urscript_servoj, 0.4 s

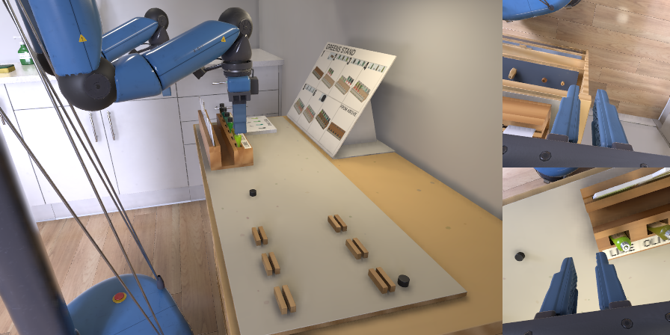R joints -3 -3 113 0 -110 32, 409 -196 127, 0 1 -100, 48 88 1, 25. L joints 9 -3 114 1 -111 -30, 404 265 134, 0 -1 -100, 37 93 -1, 19. Torso joints 778. Base. Camera -3 -861 387, 50 75 -43, 83 -56 -3
servoj([-0.0532, -0.0552, 1.9713, 0.0084, -1.9127, 0.5517]) # right
rq_move(188) # right
servoj([0.1594, -0.0506, 1.9878, 0.0149, -1.9391, -0.5293]) # left
rq_move(204) # left
set_torso([0.778])
set_base([0.000, 0.000, 0.0000])

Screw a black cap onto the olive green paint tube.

servoj([0.1235, -0.1178, 1.9986, -0.0002, -1.8801, -0.4328]) # right
set_base([0.000, 0.000, -0.0001])
